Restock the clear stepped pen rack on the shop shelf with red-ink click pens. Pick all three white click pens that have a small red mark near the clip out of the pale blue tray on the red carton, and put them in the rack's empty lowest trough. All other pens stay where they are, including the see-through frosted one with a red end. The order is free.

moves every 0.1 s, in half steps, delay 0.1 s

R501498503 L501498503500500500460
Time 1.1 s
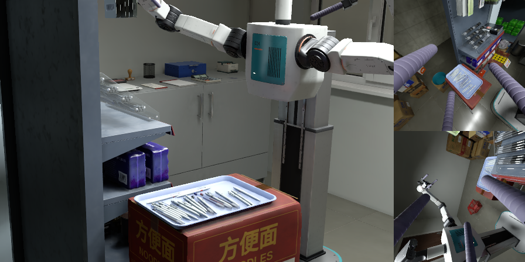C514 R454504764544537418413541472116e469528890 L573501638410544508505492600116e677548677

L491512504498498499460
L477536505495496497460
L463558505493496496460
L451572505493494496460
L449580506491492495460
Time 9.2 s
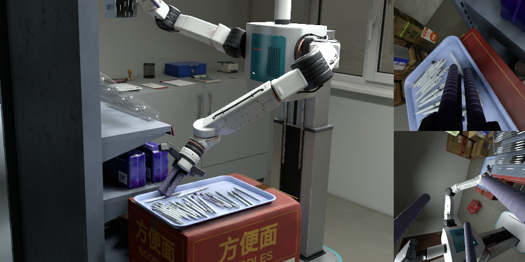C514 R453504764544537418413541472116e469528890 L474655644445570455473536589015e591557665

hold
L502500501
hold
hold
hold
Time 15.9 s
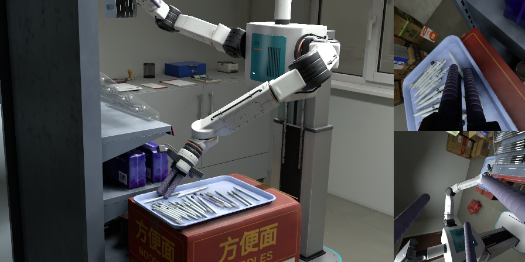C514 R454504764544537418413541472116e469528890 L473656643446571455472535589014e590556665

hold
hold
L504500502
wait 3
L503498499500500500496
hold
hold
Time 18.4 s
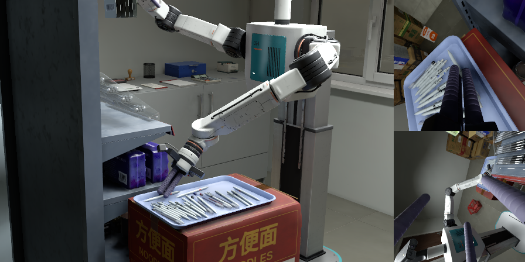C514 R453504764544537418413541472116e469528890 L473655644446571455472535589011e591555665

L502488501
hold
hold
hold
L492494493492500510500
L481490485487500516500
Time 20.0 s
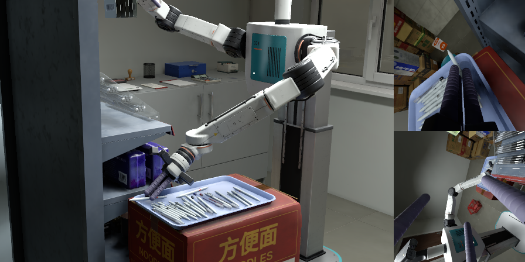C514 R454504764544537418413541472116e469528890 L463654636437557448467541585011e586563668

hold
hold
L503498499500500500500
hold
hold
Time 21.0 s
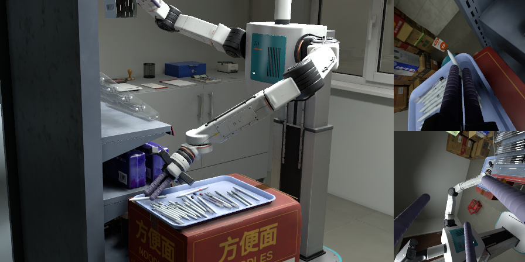C514 R454504764544537418413541472116e469528890 L463654636437557448467541585011e586563668

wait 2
L502500501500500500504
L502504501
L504508502
hold
L503498499
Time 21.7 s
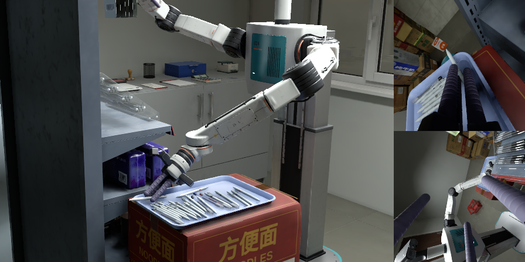C514 R453504764544537418413541472116e469528890 L463655636437558448467541585015e586564668

L503494499
hold
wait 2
L502498501500500500495
hold
L503498499
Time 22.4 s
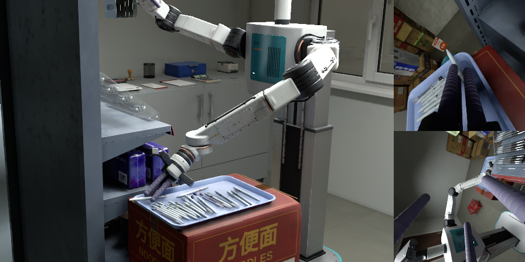C514 R454504764544537418413541472116e469528890 L463655636437558448467541585014e586564668

hold
hold
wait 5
L504490502
L507480504
L513468505
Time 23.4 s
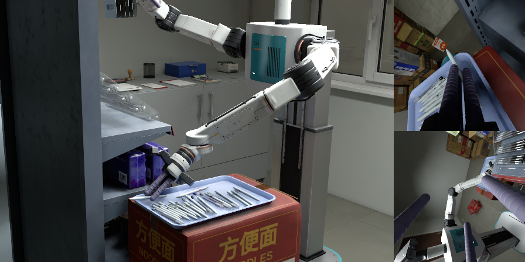C514 R453504764544537418413541472116e469528890 L464653637437558448467541585012e587562667

L518462505
L524460506
L526464507
L519478503
hold
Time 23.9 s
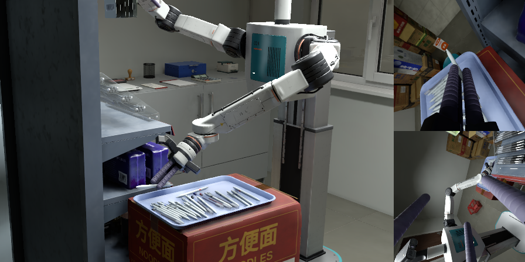C514 R454504764544537418413541472116e469528890 L468644638437557448467541585012e592556665

hold
hold
L528482506501510498500
L552462513503518495500
L556438522502524492500
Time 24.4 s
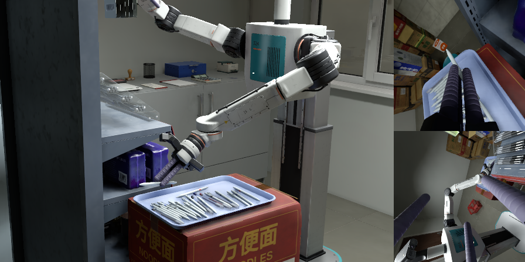C514 R453504764544537418413542472116e469528890 L473642639436559451472541587012e596554663

L547422535500528491500
L533412543500530491500e557436497
L521408546501530489500e552442501
L514410544501530489500
L515412543500528491500
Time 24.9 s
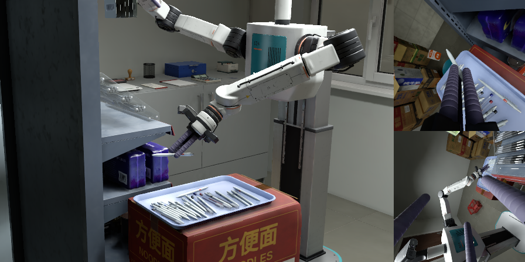C514 R454504764544537418413541472116e469528890 L482618650430565471502542591012e617535661

L515416543500526491500
L513420543500526491500
L510424544500526491500
L502422554500528491500
L495420563499528490500
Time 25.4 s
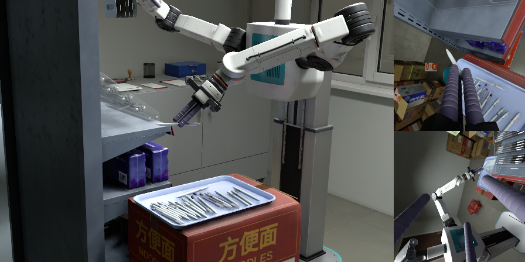C514 R454504764544537418413541472116e469528890 L485596662430571488527541587012e622517667

L484426575497530489500
L472436585496532491500
L458450589498532492500
L450466591496530491500
L444478590496530491500
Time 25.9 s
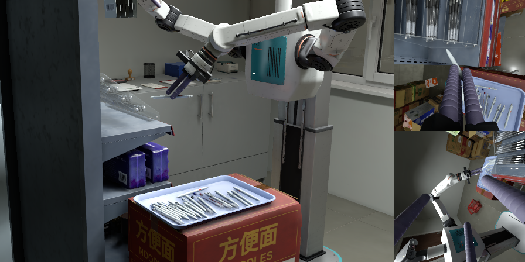C514 R454504764544537418413541472116e469528890 L476581685436577504554541573012e612509671

L440486588496532491500
L438494584495532493500
L436502583494530494500
L436508583494530494500
L435510581494530494500
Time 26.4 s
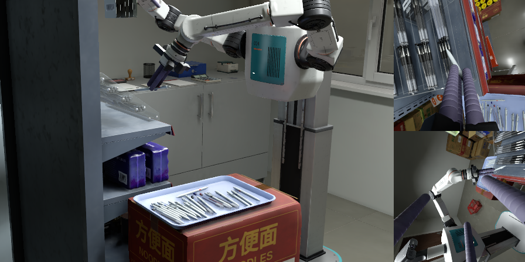C514 R453504764544537418413541472116e469528890 L459580707445582517575539554012e592510675

L434510578494530494500
L434512578494530494500
L437512577493530496500
L438510575493528496500e411526565
L446508564494524499500e421524564
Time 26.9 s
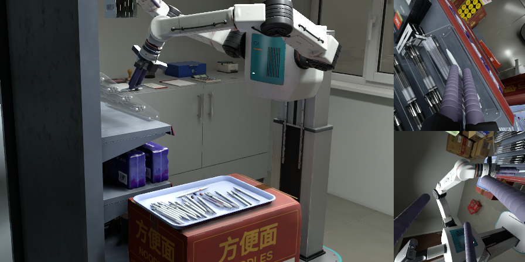C514 R453504764544537418413541472116e469528890 L440584729457586526589536527012e566516688

L458506552494520499500
L477502529496512500500
hold
hold
hold
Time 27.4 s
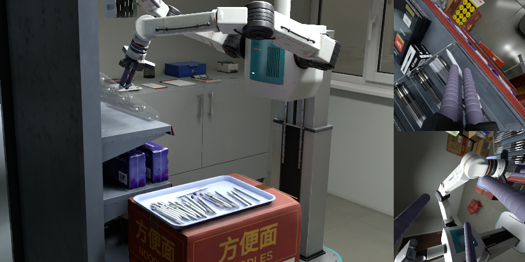C514 R454504764544537418413541472116e469528890 L432586738462588528592536514012e553520700

hold
hold
L498522495
L495544488
L495552488502498501500
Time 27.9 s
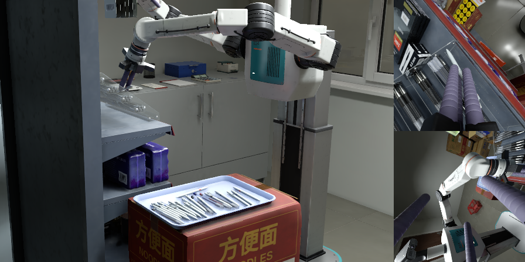C514 R453504764544537418413541472116e469528890 L431591737462588528592536514012e552523699

L499546490
L501536494
L501524498
L502510501
hold
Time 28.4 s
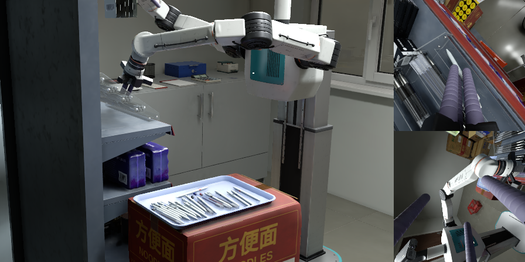C514 R454504764544537418413541472116e469528890 L430600736461588528592536515012e551528698

hold
hold
hold
L504498500500500500503
hold
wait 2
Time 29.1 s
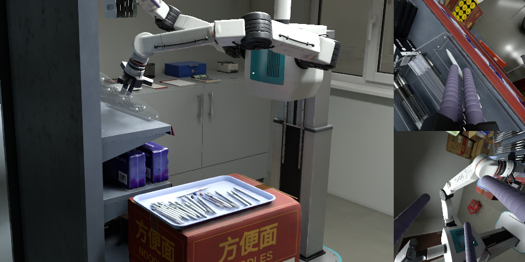C514 R453504764544537418413541472116e469528890 L430600736461588528592536515015e551528698

L504494500
L506476501502494501500
L511456497504486502500
L534448484504478502500
L558456470504472502500e556446465
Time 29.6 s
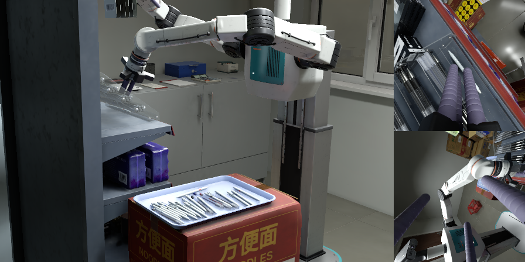C514 R453504764544537418413541472116e469528890 L433593735458587526590536525015e556522695

L575474455505468503500e571450454
L584494446505468503500e579458452
L587502441505468503500e580462458
L586502443508466502500e580464466
L588502443506466501500
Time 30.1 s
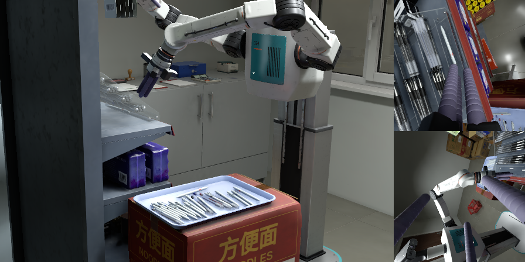C514 R454504764544537418413541472116e469528890 L455590720448584515576537554015e579508683

L588502443505466503500
L587506441504466505500
L587514438505468503500
L581520435504468502500
L576528432503466504500
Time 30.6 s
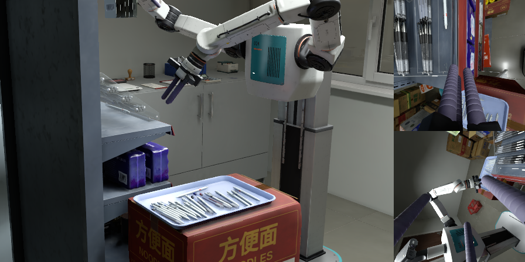C514 R454504764544537418413541472116e469528890 L478593703442581502553537576015e602501678

L572536432503466504500
L567544432503466504500
L563550432503464504500
L556556431504464505500
L550564429502466505500
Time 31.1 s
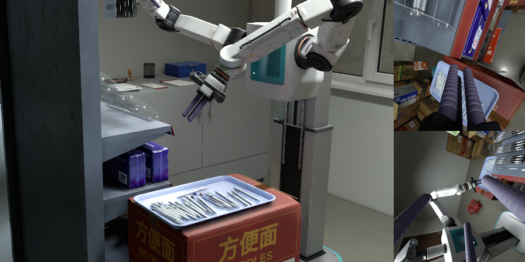C514 R454504764544537418413541472116e469528890 L496606684440579485523535591015e615505673

L545568431501466507500
L541572434501466507500
L536574435502466505500
L529574438500466504500
L526574441499468506500
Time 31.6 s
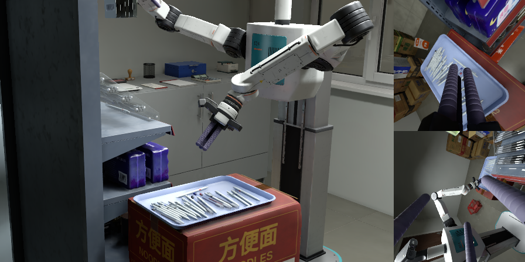C514 R454504764544537418413541472116e469528890 L506627666444576467491534594015e619522665

L521564450499472506500
L517550461500478504500
L510526478498488504500
hold
hold
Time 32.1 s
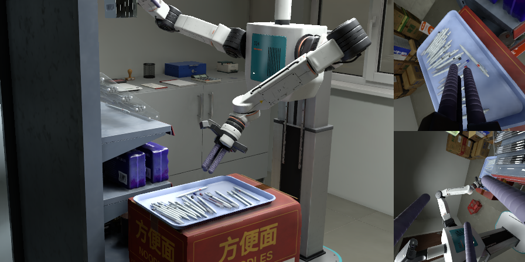C514 R454504764544537418413541472116e469528890 L509638657447574458475534591015e618531662

hold
hold
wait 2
L500500500
hold
L502498501
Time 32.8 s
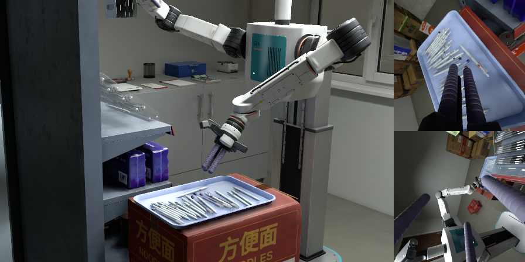C514 R454504764544537418413541472116e469528890 L508639657447574458475534591015e617532662

hold
hold
L487514502500496500500
L472532505500492500500
L463544509503492499500
L466548508502490501500
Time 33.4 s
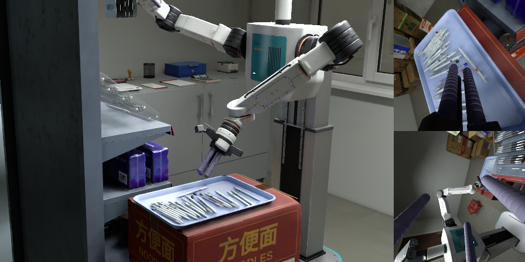C514 R454504764544537418413541472116e469528890 L503645658450574456471533590015e608535662

L475546504
L486542501500496500500
L494530499
L498520499
L500510500
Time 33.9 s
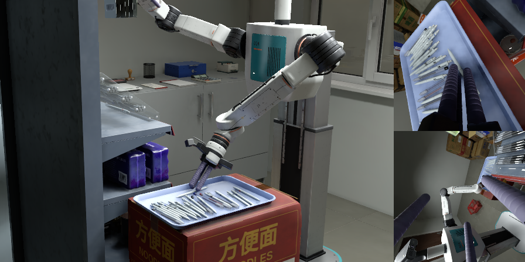C514 R454504764544537418413541472116e469529890 L498655658451574454467533588015e599542663

hold
L503498499
hold
hold
hold
L502498501500500500495
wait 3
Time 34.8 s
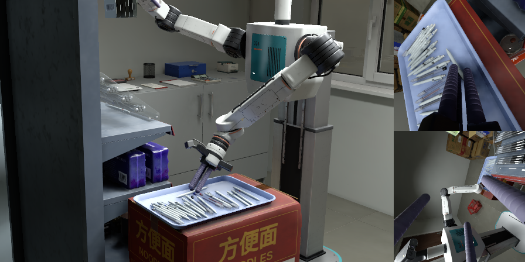C514 R454504764544537418413541472116e469528890 L498656658451574454468533589010e599542663

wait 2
L504500500
L504504500
L502506501
L502506501
L503508499
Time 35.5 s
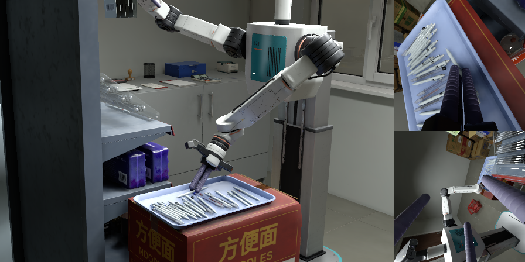C514 R454504764544537418413541472116e469528890 L498656658451574454468533588010e598543663

hold
hold
hold
hold
L503500499
L503496499
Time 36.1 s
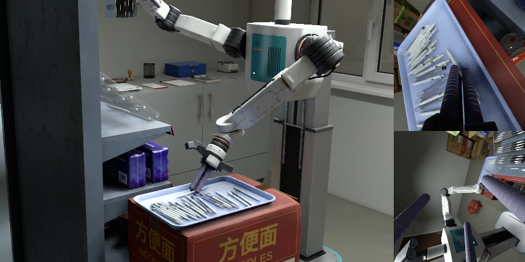C514 R454504764544537418413541472116e469528890 L498657658451574454468533589010e598543663

L503490499
L502486501
L502482501
L502480501
hold
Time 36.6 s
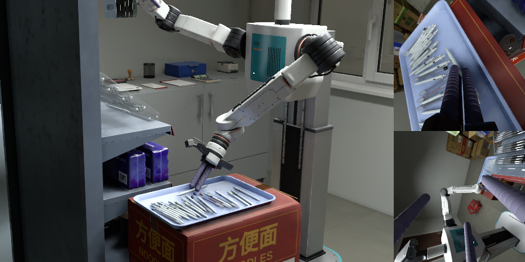C514 R454504764544537418413541472116e469528890 L499654658451574454468533589010e600541663

hold
hold
hold
L514494508501500498500
L528492520505500496500
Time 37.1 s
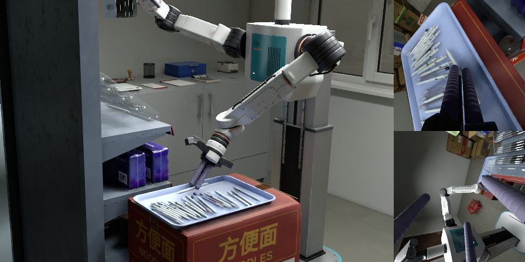C514 R453504764544537418413541472116e469529890 L499653659452575455468533589010e600540663

L543492530508500493500
L554496539510500490500
L562498545510500490500
L565500547508500490500
L561502543507500492500
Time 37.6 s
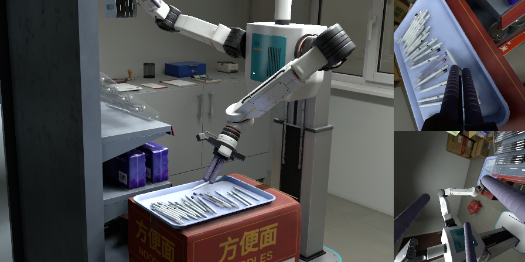C514 R454504764544537418413541472116e469529890 L514652670458582461471528591010e608535662

L552502538506500494500
L539504528
L528508520
L517508511
L507508504
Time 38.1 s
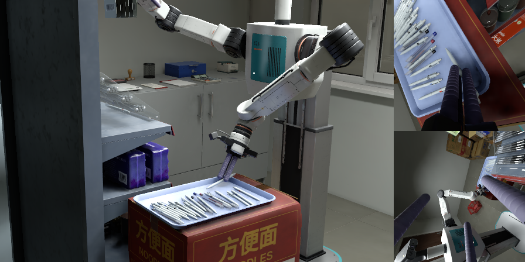C514 R454504764544537418413541472116e469528890 L523653677460584463471527592010e612535662

hold
hold
hold
L502500501500500500505
hold
L502504501
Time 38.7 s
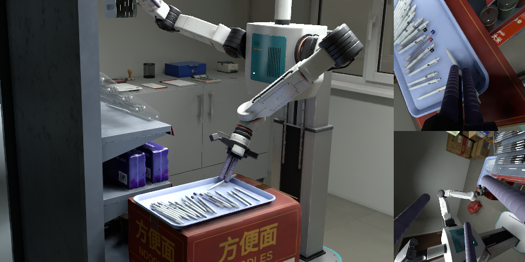C514 R454504764544537418413541472116e469528890 L524654677461584463471527592015e612536662

L502504501
L502502501
hold
hold
L503498499500500500495
hold
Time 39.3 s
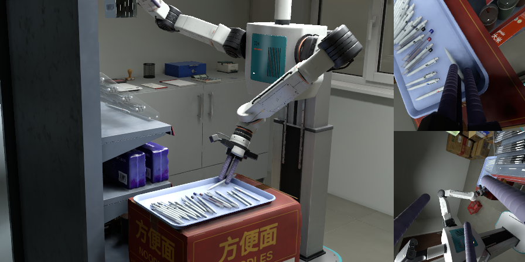C514 R454504764544537418413541472116e469528890 L523655677460584463471527592015e611537662

hold
hold
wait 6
L502490501
L500480500
L496470498
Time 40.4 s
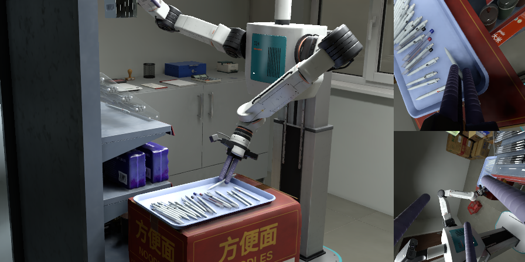C514 R454504764544537418413541472116e469528890 L523655677461584463471527592012e612536662

L491462500
L485456499
L485458499
L491474500
L497492501
